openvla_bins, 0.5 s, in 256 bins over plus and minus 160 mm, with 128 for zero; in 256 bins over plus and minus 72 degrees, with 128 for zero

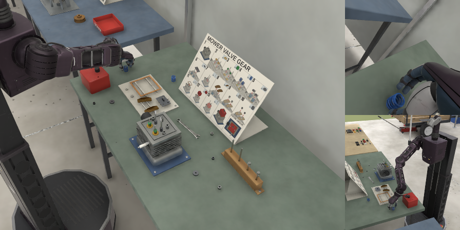R -238 -248 1751, 0 71 70, 70 -50 51, 34, tips 12 16 105, 20 62 106, 5 63 105, -8 34 56, -18 33 50. Base. Camera 1080, 1 -71 -70

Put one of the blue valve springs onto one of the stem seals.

128 128 128 128 128 128 50 128 135 128 128 119 128 128 121 128 128 128 128 128 128 128 128 128 128
